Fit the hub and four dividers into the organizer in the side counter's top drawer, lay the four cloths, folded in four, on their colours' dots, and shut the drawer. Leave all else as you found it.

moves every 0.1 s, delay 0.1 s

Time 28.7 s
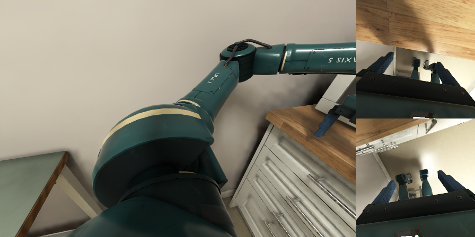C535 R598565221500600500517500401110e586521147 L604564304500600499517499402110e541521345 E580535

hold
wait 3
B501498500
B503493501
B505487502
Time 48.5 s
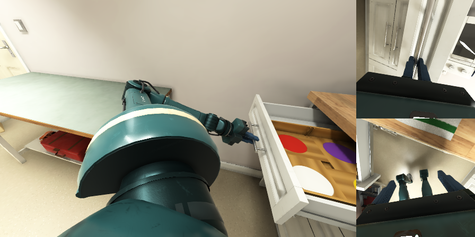C535 R598565225500600500522500402110e589521151 L588601350592537489536407491012e468551358 E577535

hold
hold
hold
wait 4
B498501500
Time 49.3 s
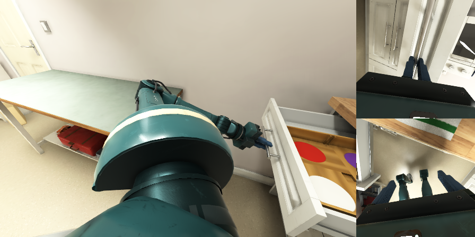C535 R598565220500600500517500401110e585521147 L594601345592537484536407490012e475551360 E580535

B497502500
B495503500
B495503500
B494504500
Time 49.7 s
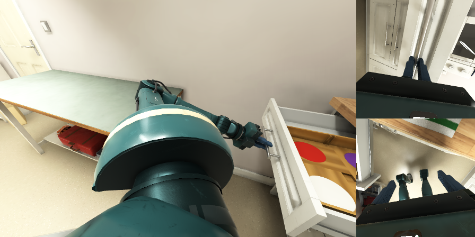C535 R598565220500600500517500401110e586521147 L594601345592537484536407490012e475551360 E580535

B493505500
B491506500
B490506500
B490506500
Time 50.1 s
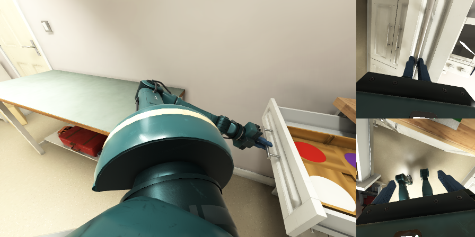C535 R598565220500600500517500401110e585521147 L594601345592537484536407490012e475551360 E580535

B489507500
B488508500
B488508500
B487508500
